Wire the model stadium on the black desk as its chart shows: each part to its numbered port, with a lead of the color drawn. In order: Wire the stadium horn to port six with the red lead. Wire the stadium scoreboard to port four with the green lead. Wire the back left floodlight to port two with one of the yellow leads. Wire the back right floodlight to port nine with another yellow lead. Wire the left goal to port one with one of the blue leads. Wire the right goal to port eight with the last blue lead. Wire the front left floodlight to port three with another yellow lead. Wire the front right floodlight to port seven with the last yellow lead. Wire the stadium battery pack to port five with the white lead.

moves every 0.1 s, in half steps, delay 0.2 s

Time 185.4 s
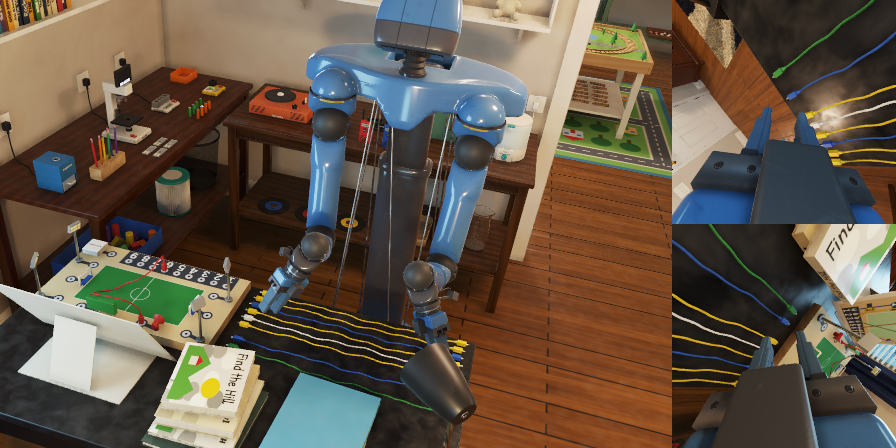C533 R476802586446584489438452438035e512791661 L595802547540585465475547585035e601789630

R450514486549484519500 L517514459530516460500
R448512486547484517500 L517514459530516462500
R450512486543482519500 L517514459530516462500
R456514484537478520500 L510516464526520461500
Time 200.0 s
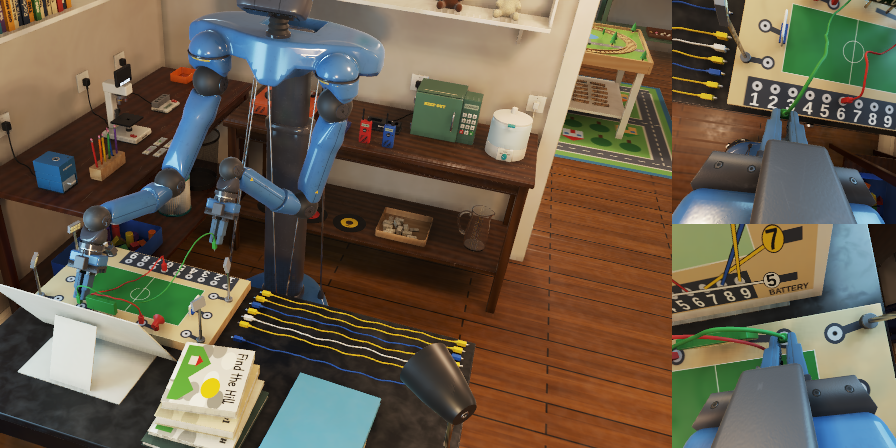C533 R343818606485585449404500528012e388776707 L432797657485585449404500528012e497794717

R499522502
R499526502
R499528502
hold
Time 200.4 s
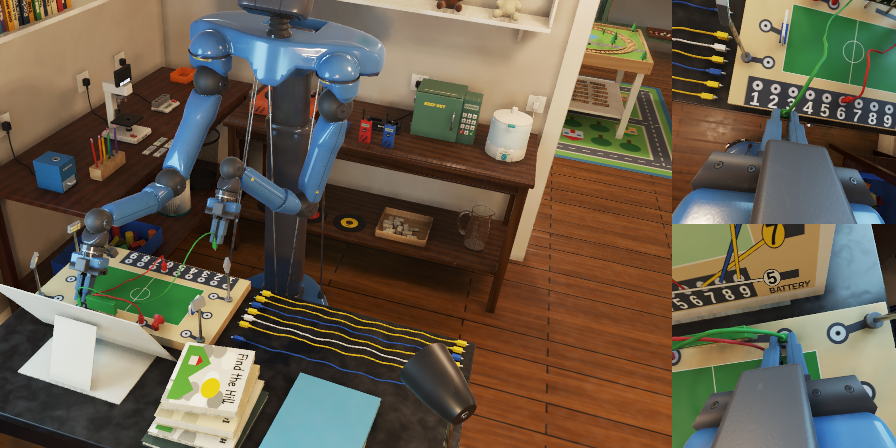C533 R343819606485584447404500528012e388776708 L432797657485585449404500528012e498794717

R499520502
hold
hold
R499514502
R499508502
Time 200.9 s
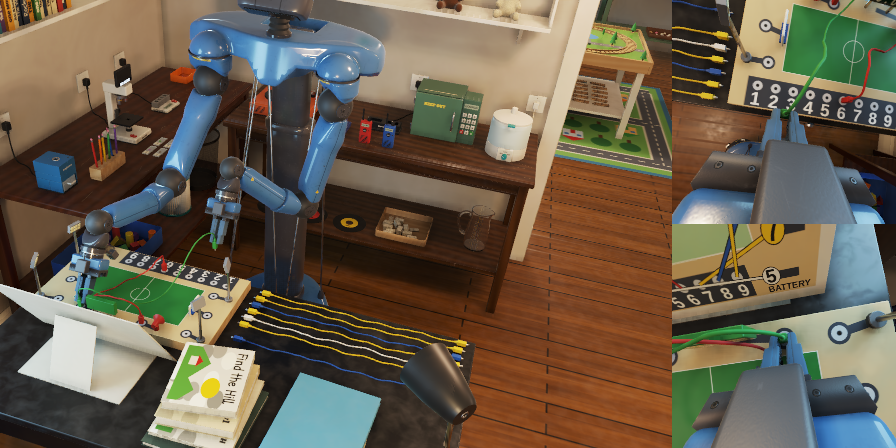C533 R343820606485584447404500528012e388776708 L432797657485585449404500528012e497794717

R499502502
R499498502
hold
hold
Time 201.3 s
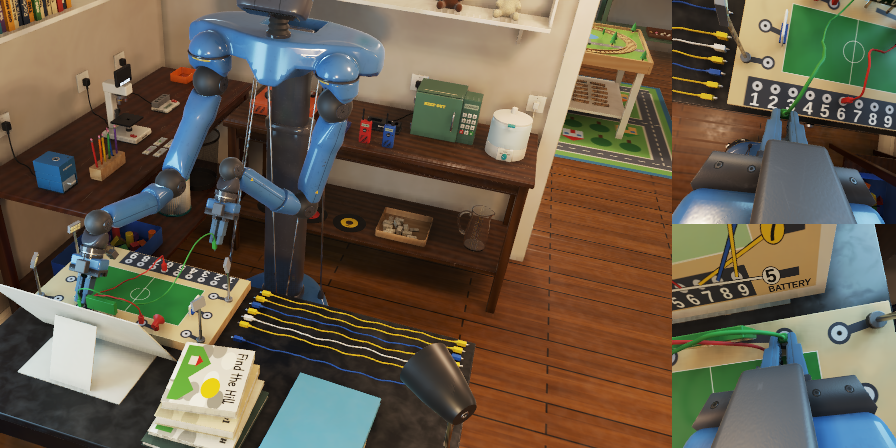C533 R343820606485584448404500528012e388776707 L432798656485585449404500528012e497794717

R499496502500502500510
hold
hold
hold
L501500502
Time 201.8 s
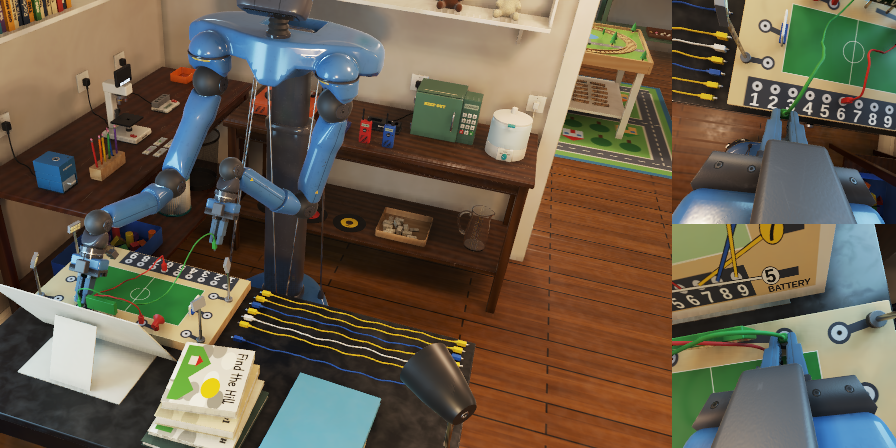C533 R343820606485584449404501528022e388776708 L432797656485585449404500528012e497794717

R501492504
R502484508
R505468515 L493500496
R507454523500500500507 L483500491
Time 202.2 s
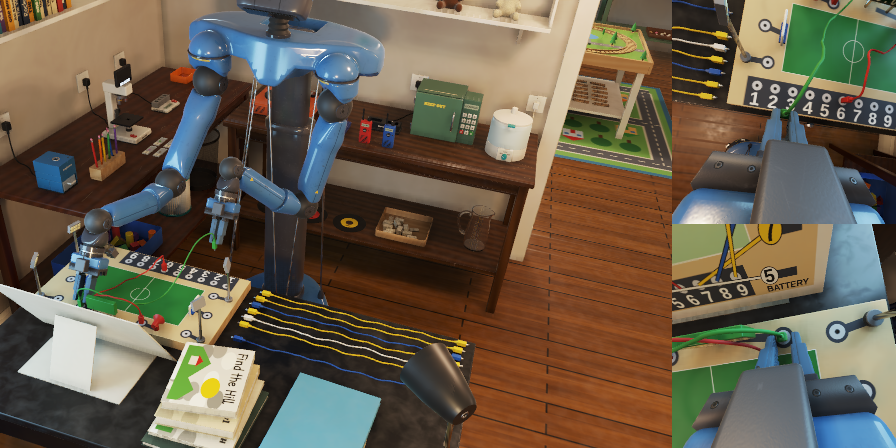C533 R343819607485585449404500529022e388777708 L432798657485585449404500528012e498794717

R510448533 L470500484
R512450540502500499513 L458502477
R513454550 L450504473
R515458558 L451508475
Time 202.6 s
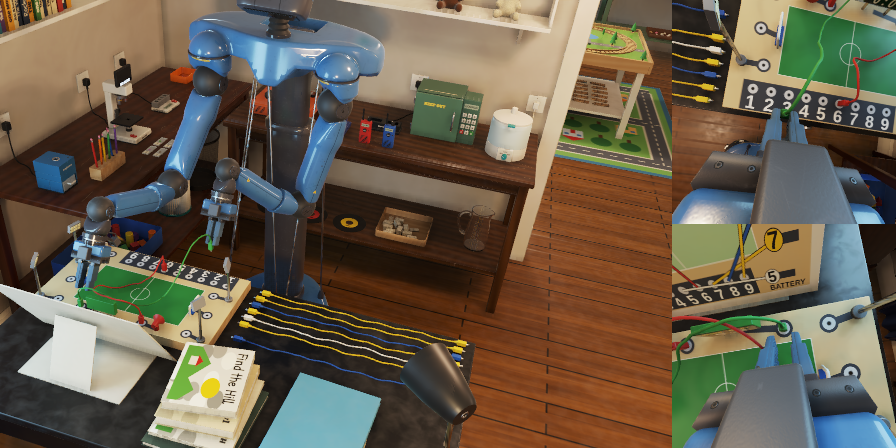C533 R345809612485584449404500529027e389780712 L427798654485585449404500528012e492793715

R519460561 L459520481
R521462563 L465532490500500500500
R522468565 L473542494
R522476566500500500500 L478546496
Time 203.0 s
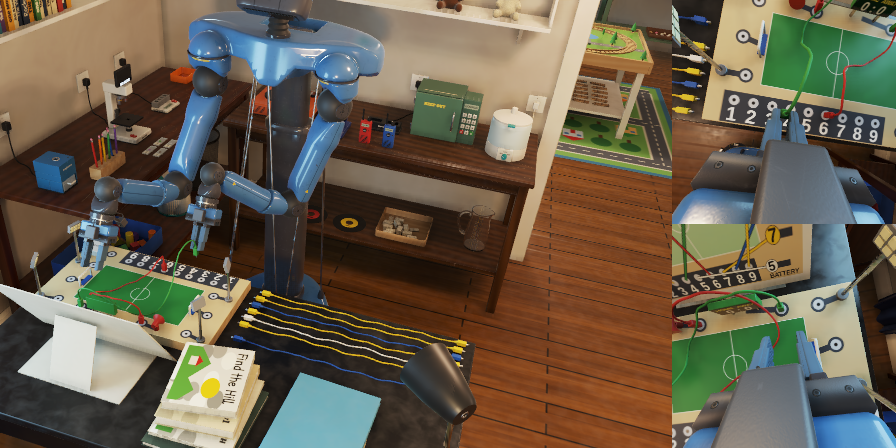C533 R349800625485585449404500529035e392785720 L417801649486585449404500528012e486790712

R523484568 L484542496
R525490570 L491534498
R528492571 L498522501
R528492571 L501514502
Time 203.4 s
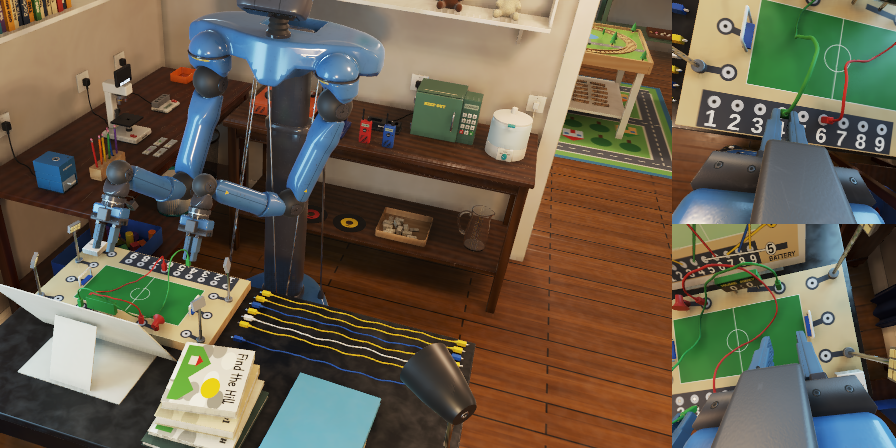C533 R354795640485584449404500529035e396790729 L412811648486585449404501528012e487790712

R528492571 L500506500
R528492571
R526494572
R525494570
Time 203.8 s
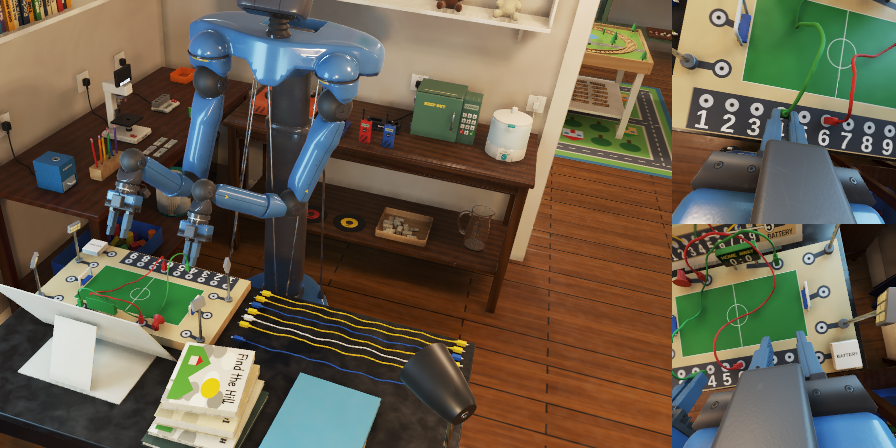C533 R360793656485584449404500529035e402794740 L412814648485585449404500528012e487791713

R527492567500502500500
R525492563
R519496549
R511498530
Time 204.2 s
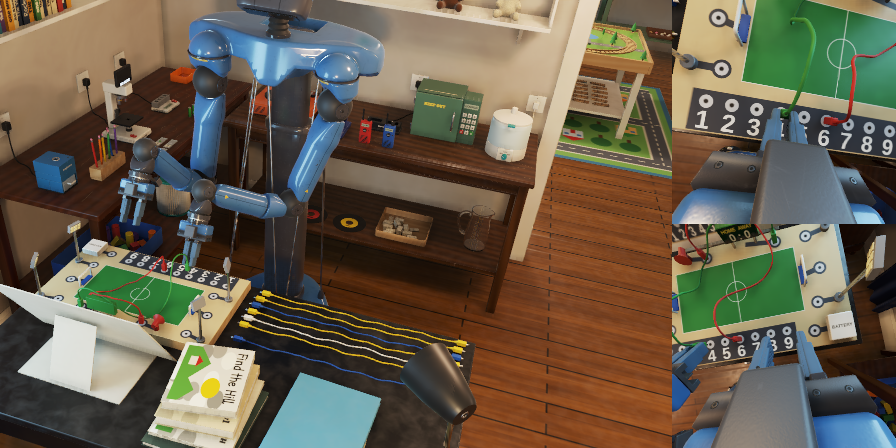C533 R365791671484584449404500529035e408796751 L412814648485585449404500528012e487791712

R504500513
hold
R500500500
hold
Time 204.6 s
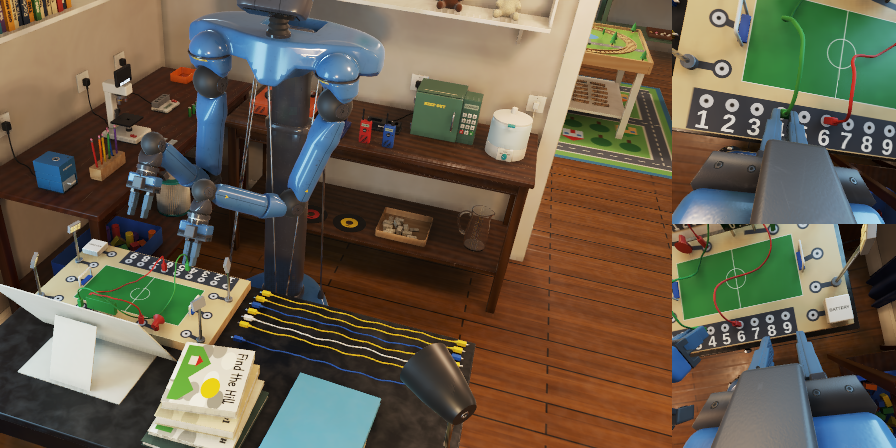C533 R367791677484584449404500530035e410797753 L412814648485585449404500528012e487791712

hold
hold
L502504499
L501510498
L501514498
